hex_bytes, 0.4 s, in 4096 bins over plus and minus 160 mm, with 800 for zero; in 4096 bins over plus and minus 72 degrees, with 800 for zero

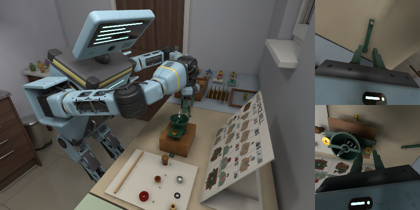R 116 419 733, -2 100 -4, -2 4 100, 30. L 184 518 975, 0 100 0, -100 0 7, 30. Base. Camera 577, -1 48 88, 100 3 0

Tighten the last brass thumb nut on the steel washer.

7F881093C7F880053DB97800800800800800800B94800800800
